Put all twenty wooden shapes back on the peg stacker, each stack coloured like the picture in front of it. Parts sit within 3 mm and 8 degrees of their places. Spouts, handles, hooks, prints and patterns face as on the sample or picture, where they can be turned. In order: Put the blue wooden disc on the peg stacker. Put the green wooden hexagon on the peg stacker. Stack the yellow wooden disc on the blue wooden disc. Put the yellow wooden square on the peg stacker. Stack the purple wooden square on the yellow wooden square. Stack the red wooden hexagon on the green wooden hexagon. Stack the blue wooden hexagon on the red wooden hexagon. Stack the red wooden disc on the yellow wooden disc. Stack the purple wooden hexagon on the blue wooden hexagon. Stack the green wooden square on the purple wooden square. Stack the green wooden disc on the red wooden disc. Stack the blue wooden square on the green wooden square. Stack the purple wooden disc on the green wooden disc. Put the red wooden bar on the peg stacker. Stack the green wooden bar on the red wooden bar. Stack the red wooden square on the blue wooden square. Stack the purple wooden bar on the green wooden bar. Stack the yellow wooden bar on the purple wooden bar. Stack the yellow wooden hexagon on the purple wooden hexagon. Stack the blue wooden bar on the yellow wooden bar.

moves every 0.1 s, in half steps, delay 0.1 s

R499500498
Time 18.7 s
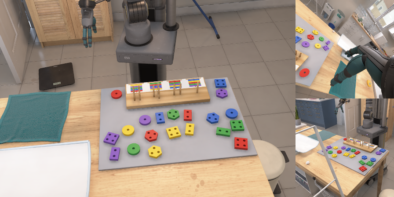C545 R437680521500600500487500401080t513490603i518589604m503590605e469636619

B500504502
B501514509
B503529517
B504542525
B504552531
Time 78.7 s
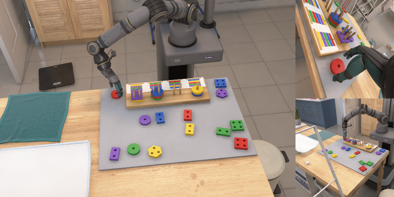C545 R452754523501600500557499418068t512499604i518580606m503580605e501667550

R499510498501500502500t501504500i500499499m501497500
R499522498t501509500i500494499m501492500
R499526498t500513500i500490500m500488500
R502522499t500504500i500497500m500496500
R502514499t500506500i500496500m500499500
Rt500510500i500493500m500498500
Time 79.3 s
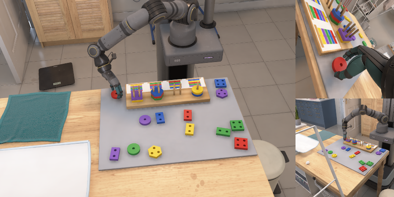C545 R452758523500600500557500418050t513509604i518572605m503570605e500669550

Rt501515498i500490499m500495499
hold
Rt501514498i500490499m500494499
R500496500
R500486500
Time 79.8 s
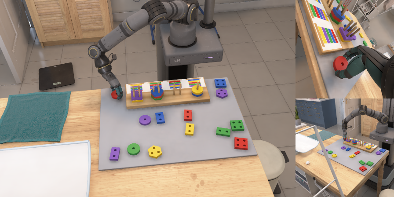C545 R452759523500600500557500418046t513511604i518570605m503570605e500670550

R502470499500498503500
R507444500500494503500
R519422499500490500500
R540404498500486500500e546442516
R564400496500484500500e564432520
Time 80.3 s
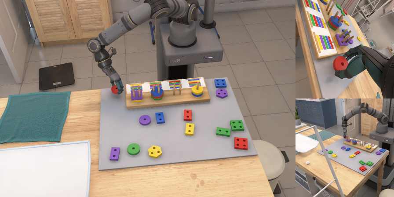C545 R454748523499600500560500420046t513511604i518570605m503570605e503665551

R590406494500482500500e577426528
R605420495502482499500e581426537
R617436494502482499500e580430548
R624450494502482499500e575436559
R629462493500482497500e568442569
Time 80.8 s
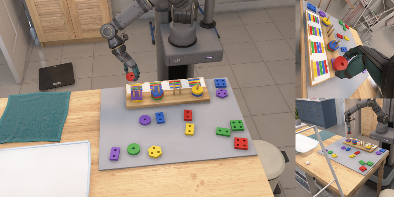C545 R475730522499600500570501429046t513511604i518570605m503570605e519648558

R631470494500480497500e556450578
R633478493499480498500e542456585
R633486493500482500500
R634492494500482500500
R634498494502482499500
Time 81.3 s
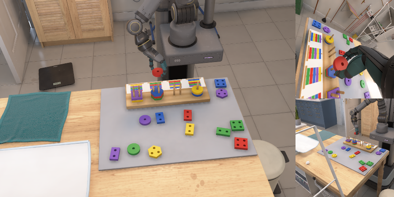C545 R504724520499600499580501440046t513511604i518570605m503570605e531637576

R633506493502482499500
R633514493502482499500
R626522493499482498500
R612528495499484498500
R588534495499486498500
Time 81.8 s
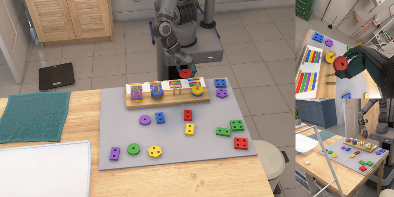C545 R534727518499600500587501451046t513511604i518570605m503570605e532634587

R565538497500490500500
R538534497500492500500
R519526499
R506514498
hold
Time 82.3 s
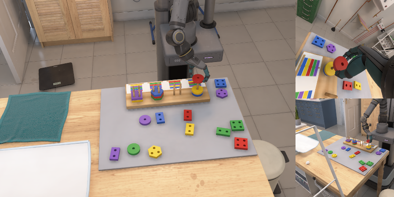C545 R545734518499600500590501457046t513511604i518570605m503570605e536635583

hold
hold
R499502498500500497500
R498506497
R498514497500500497500
R499520498
